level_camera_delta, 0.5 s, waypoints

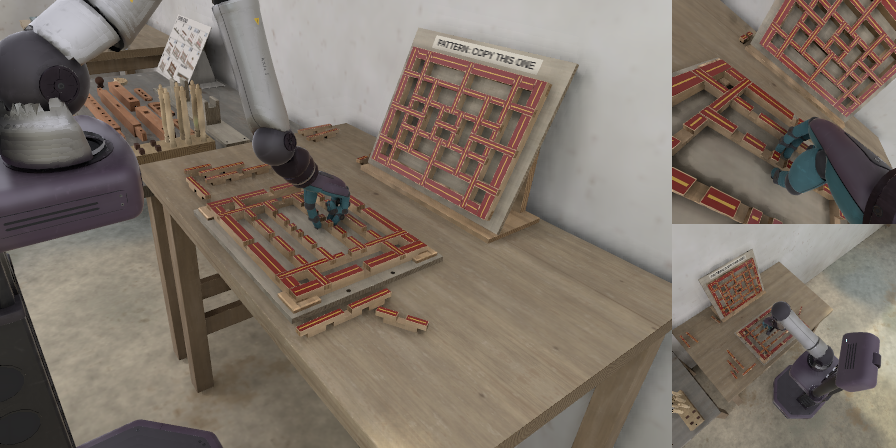R -8 529 928, 3 100 4, 82 -5 56, 21, tips 15 28 125, 24 65 125, 7 64 125, -10 41 65, -22 39 59. Base. Camera 1377, 1 50 87, 100 -3 0

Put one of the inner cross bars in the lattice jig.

R504464474500517499502t500500500i500500500m500501500r500499501l500500500
